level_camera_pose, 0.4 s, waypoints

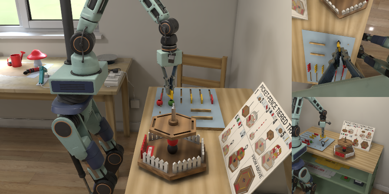R 98 524 1239, 3 100 -1, -95 2 -30, 6. Base. Camera 701, -1 41 91, 100 2 0
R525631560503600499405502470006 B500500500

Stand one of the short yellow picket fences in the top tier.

R512623524504600497416502446000
